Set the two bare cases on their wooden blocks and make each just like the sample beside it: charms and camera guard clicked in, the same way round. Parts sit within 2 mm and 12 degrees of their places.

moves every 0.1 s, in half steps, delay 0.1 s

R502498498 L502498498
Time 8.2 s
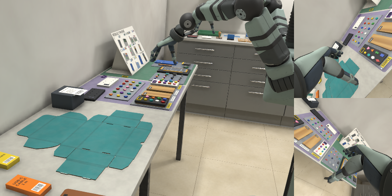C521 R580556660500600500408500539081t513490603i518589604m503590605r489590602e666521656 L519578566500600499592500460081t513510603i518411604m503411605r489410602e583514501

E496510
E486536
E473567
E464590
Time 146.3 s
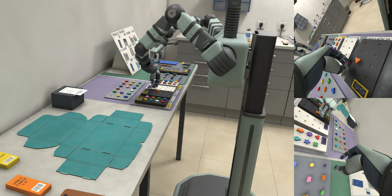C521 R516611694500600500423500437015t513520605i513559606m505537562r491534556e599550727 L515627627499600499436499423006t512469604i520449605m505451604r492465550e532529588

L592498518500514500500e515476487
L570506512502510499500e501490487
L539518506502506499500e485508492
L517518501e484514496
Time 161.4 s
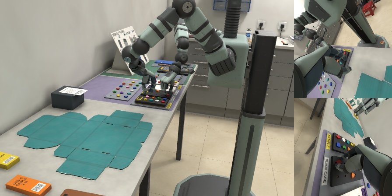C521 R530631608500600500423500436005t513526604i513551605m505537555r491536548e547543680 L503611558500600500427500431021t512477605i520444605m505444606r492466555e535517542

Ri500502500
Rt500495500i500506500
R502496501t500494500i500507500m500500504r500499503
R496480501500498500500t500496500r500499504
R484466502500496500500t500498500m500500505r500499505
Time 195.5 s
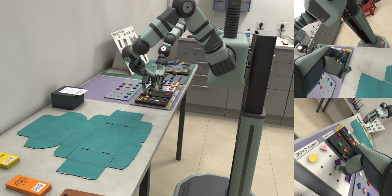C521 R522629636500600500472500404013t513521604i513557605m506537555r492535549e564542705 L503611558500600500427500431021t512477605i520444605m505444606r492466555e535517542

R437492536500524500500i500501500m500500505r500500504
R423502544500530500500m500500502
R419504545501532502500m499500502
R421502545501532502500m499500502
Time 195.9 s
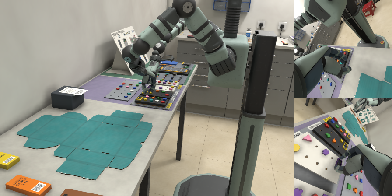C521 R507627644500600500454500411015t513520604i513559605m506536561r492534555e563543705 L503611558500600500427500431021t512477605i520444605m505444606r492466555e535517542

R419502545500532500500
R419502545500530500500m500500501
R423504542500530500500
R430514540501528502500
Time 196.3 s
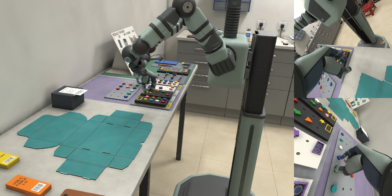C521 R488628654500600500434500424015t513520604i513559605m505536562r492534555e558546702 L503611558500600500427500431021t512477605i520444605m505444606r492466555e535517542

R445524532502522501500
R470530519502512501500
R493530506501504502500e487530499
R502518499
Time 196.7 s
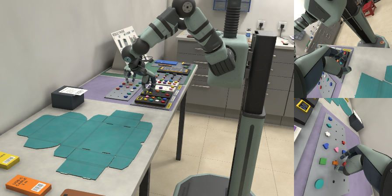C521 R478633659500600501425500434015t513520604i513559605m505536562r492534555e554552700 L503611558500600500427500431021t512477605i520444605m505444606r492466555e535517542

hold
R502498499500500500500
hold
hold
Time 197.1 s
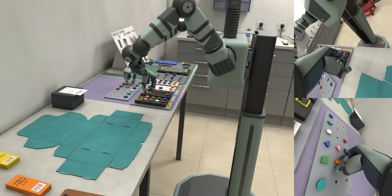C521 R478635659500600500425500434015t513520604i513559605m505536562r492534555e553553700 L503611558500600500427500431021t512477605i520444605m505444606r492466555e535517542

R504502501t500503500i500497500
R504504501t500504500i500494500
Ri500496500
Rt500504500i500495500
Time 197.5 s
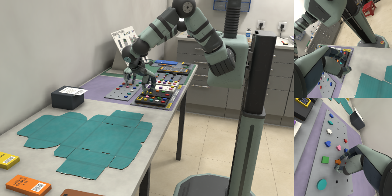C521 R478635659500600500425500434012t513522604i513557605m505536562r492534555e553553700 L503611558500600500427500431021t512477605i520444605m505444606r492466555e535517542

Ri500495500
Rt500503500i500495500
Rt500501500i500498499
Rt501504499i501495498m500500499r500500499
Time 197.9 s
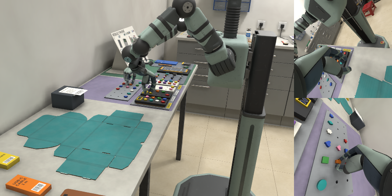C521 R478635659500600500425500434007t513525604i513552606m505536562r492534555e553553700 L503611558500600500427500431021t512477605i520444605m505444606r492466555e535517542

Rt501506498i501494498m500500497r500500497
Rt501507498i501494498
R502498499t500505499i500496499m500500497
R502486499t500503499i500497499m500500497r500500498
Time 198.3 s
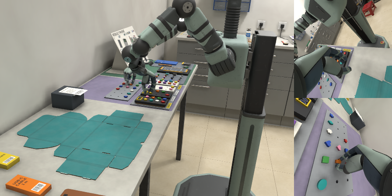C521 R478635659500600500425500434005t513526604i513551605m505536560r492534553e553553700 L503611558500600500427500431021t512477605i520444605m505444606r492466555e535517542

R506470498
R526460489r500501498
R549460476r500501499
R573474465
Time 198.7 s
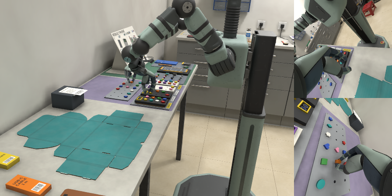C521 R480630658500600500425500434006t513526604i513551605m505537557r492534551e556549701 L503611558500600500427500431021t512477605i520444605m505444606r492466555e535517542

R590488456
R593496455e529484521
R595498455
R595498453t500504499
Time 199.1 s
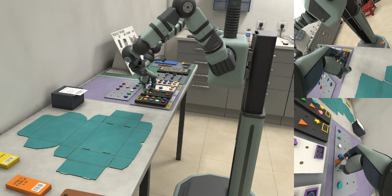C521 R498627649500600501425500434006t513526604i513551605m505537557r492535550e563543705 L503611558500600500427500431021t512477605i520444605m505444606r492466555e535517542

R595498453t501505499i501496499
R593496455498502501500t501506499i501495499m500501499
R590498456m500501498r500500499
R566508467
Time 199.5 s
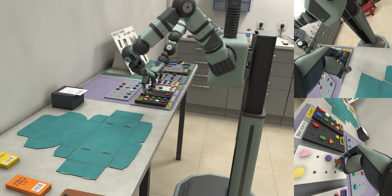C521 R519627639499600500424500435005t513526604i513551605m505537557r492535550e567538706 L503611558500600500427500431021t512477605i520444605m505444606r492466555e535517542

R542516480499498498500i500494498m500500498r500501498e486508494
R521512492t500505499e490512501
Rt500503499i500496499m500499500r499500500e496506501
Ri500497499m500500501r500499501
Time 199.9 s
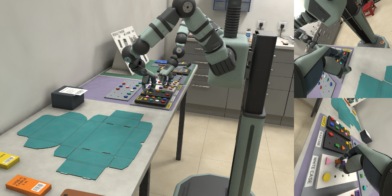C521 R529629634500600500425500434006t513526604i513551605m505537555r492536548e565538704 L503611558500600500427500431021t512477605i520444605m505444606r492466555e535517542

Rt500504499m500500502r500499502
hold
hold
hold
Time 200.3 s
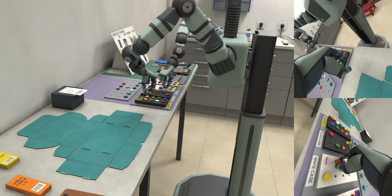C521 R529629634500600500425500434006t513526604i513551605m505537557r491535550e565538704 L503611558500600500427500431021t512477605i520444605m505444606r492466555e535517542

R500502500
hold
R502502501
R502502501
R502504499
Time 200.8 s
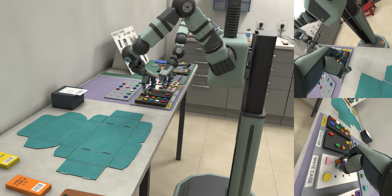C521 R529630634500600500425500434006t513526604i513551605m505537557r491535550e565539704 L503611558500600500427500431021t512477605i520444605m505444606r492466555e535517542

hold
R502502501
R502502501
hold
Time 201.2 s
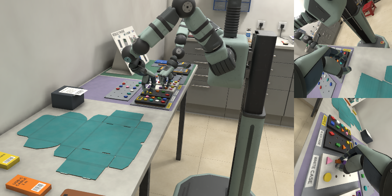C521 R529631634500600500425500434006t513526604i513551605m505537557r491535550e564539704 L503611558500600500427500431021t512477605i520444605m505444606r492466555e535517542

hold
hold
R502500499t500502500i500498500
Rt501500500i500499500
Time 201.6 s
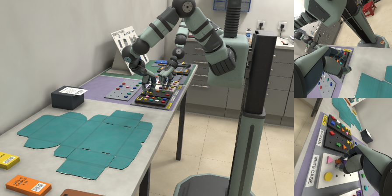C521 R529631635500600500425500434006t513526604i513551605m505537557r491535550e564539704 L503611558500600500427500431021t512477605i520444605m505444606r492466555e535517542

Rt500499500i500501500
hold
Rt500499500i500501500
Rt500499500i500502500
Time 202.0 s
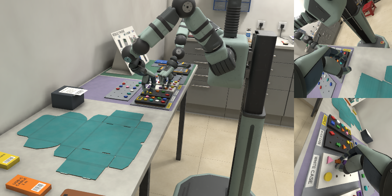C521 R529631634500600500425500434008t513525604i513553605m505537557r491535550e564540704 L503611558500600500427500431021t512477605i520444605m505444606r492466555e535517542

Rt500496500i500504500
R501496502i500504500m500500501r500500501
R494482502500502500500i500504500m500500502r500499503
R483468505r500499504
R451476512500506500500t500499500m500500502
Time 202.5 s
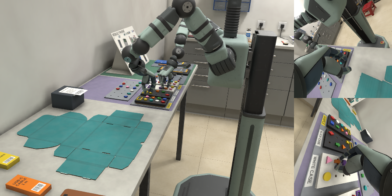C521 R527629635500600500424500435014t513521604i513557605m505537558r491534552e566537704 L503611558500600500427500431021t512477605i520444605m505444606r492466555e535517542

R422494518500508500500m500500502r500500502
R406502522500508500500
R403504523500510500500m500500502r500500501e473522487
R405504523501510502500e470524481
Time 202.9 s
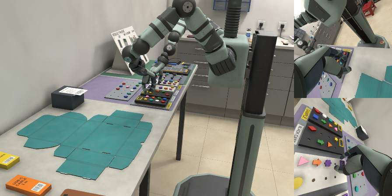C521 R510627639500600500420500439015t513520604i513558605m505537560r491534555e561540702 L503611558500600500427500431021t512477605i520444605m505444606r492466555e535517542

R405502523501510502500e467522478
R406500522501510502500m500500501e465522472
R406502522500510500500e462528469
R415512522500510500500
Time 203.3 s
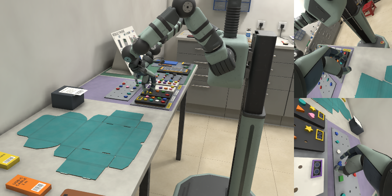C521 R488628644500600500416500446015t513520604i513558605m505537561r491534555e554545696 L503611558500600500427500431021t512477605i520444605m505444606r492466555e535517542

R426520519501508502500
R458530512m500500501
R489532505501502502500
R502520501
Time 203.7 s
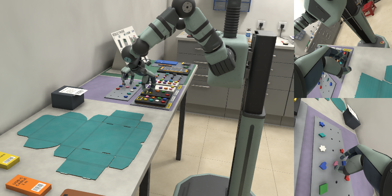C521 R475632646500600500414500449015t513520604i513558605m505537562r491534555e549550692 L503611558500600500427500431021t512477605i520444605m505444606r492466555e535517542

hold
R502500501
hold
hold
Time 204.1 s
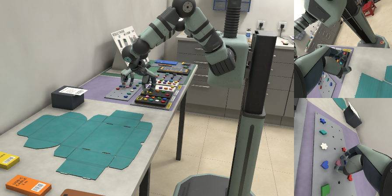C521 R474635647500600500414500450015t513520604i513558605m505537563r491534555e548551691 L503611558500600500427500431021t512477605i520444605m505444606r492466555e535517542

hold
R504500501t500503500i500497500
R504504499t500505500i500496500
Ri500495500
Rt500504500i500495500
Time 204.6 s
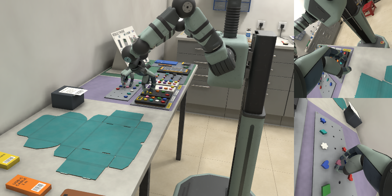C521 R474635646499600500413500450010t513523604i513556605m505537563r491534555e548552691 L503611558500600500427500431021t512477605i520444605m505444606r492466555e535517542

Rt500501500i500498500
R502500501t500505498i500495498m500500498r500500499
Rt501506498i501495498m500500497r500500497
Rt501507498i501493498
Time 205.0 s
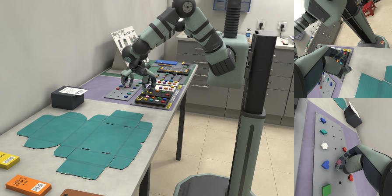C521 R475635646500600500413500450007t513525604i513552605m505537562r491534555e548552691 L503611558500600500427500431021t512477605i520444605m505444606r492466555e535517542

Ri501494499m500500497
Rr500500498
R502498501m500500497r500500498
R502486501r500500498
R506472498
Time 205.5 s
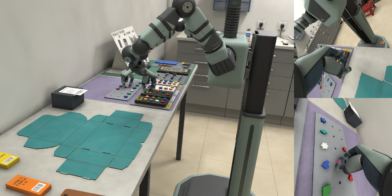C521 R475635647500600500413500450007t513526604i513552605m506537557r491534551e548551691 L503611558500600500427500431021t512477605i520444605m505444606r492466555e535517542

R521462486m500500498r500501498
R542460474
R565472459
R579488449500502500500
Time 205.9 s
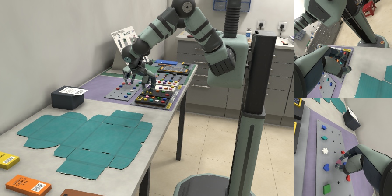C521 R479629643500600500414500450007t513526604i513552605m506537556r491535549e551546692 L503611558500600500427500431021t512477605i520444605m505444606r492466555e535517542

R586496443e508482498
R584498443
R582496446
R579498449
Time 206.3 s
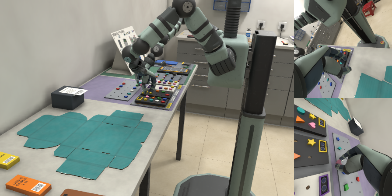C521 R497627632499600501413500451007t513526604i513552605m506537555r491535549e553540691 L503611558500600500427500431021t512477605i520444605m505444606r492466555e535517542

R560506462498502499500
R537514477
R518512491
R506504498
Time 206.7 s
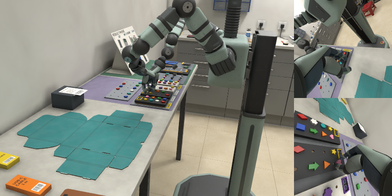C521 R510629623500600500412500452007t513526604i513552605m506537555r491535549e553538687 L503611558500600500427500431021t512477605i520444605m505444606r492466555e535517542

hold
hold
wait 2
R501502502
hold
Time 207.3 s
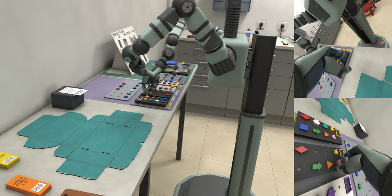C521 R510629623500600500413500451007t513526604i513552605m506537555r491535549e552538686 L503611558500600500427500431021t512477605i520444605m505444606r492466555e535517542

R502502501
R502502501
R502502501
R502502501
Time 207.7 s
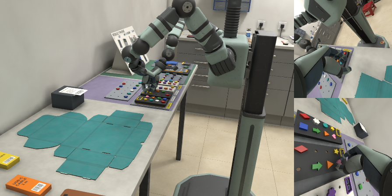C521 R510630623500600500413500452007t513526604i513552605m506537555r491535549e552538686 L503611558500600500427500431021t512477605i520444605m505444606r492466555e535517542

hold
hold
R502500499
hold
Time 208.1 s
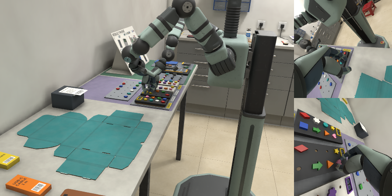C521 R510631623500600500413500451007t513526604i513552605m506537555r491535549e552539686 L503611558500600500427500431021t512477605i520444605m505444606r492466555e535517542

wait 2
Rt500503499i500497499
R502500501t500501500i500499500
Rt500499500i500501500
hold
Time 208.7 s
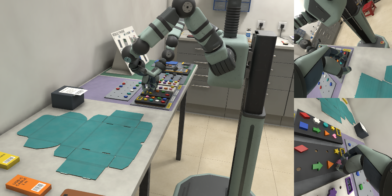C521 R510631623500600500413500451007t513525604i513552605m506537555r491535549e552539686 L503611558500600500427500431021t512477605i520444605m505444606r492466555e535517542

Rt500499500i500501500
Rt500499500i500501500
Rt500496500i500504500
R502496501t500497500i500503500
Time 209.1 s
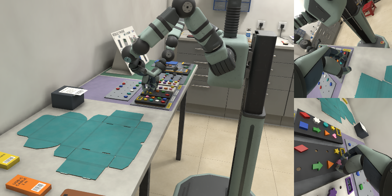C521 R510631623500600500413500451009t513524604i513554605m506537555r491535549e551539686 L503611558500600500427500431021t512477605i520444605m505444606r492466555e535517542

R499482502501496502500i500504500m500499502r500499503
R491468505501490502500t500499500m500500505r500499505
R477476508500480500500m500500505
R466494514500472500500m500500505r500500504
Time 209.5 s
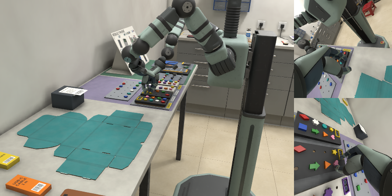C521 R509627623499600500414500448014t513521604i513558605m506536557r491534551e553537688 L503611558500600500427500431021t512477605i520444605m505444606r492466555e535517542

R461502515500468500500m500500502e496528522
R461502515500466500500t500499500m500500502e494528516
R461502515500466500500e492524508
R463502515500468500500
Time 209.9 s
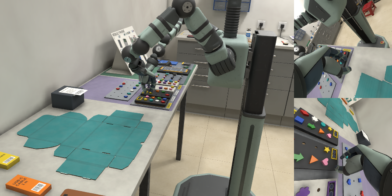C521 R500627626500600500429500430015t512521604i513559605m506537561r491534555e553542692 L503611558500600500427500431021t512477605i520444605m505444606r492466555e535517542

R462502513501468502500
R460502513501466502500
R461502515500466500500
R463504515500468500500
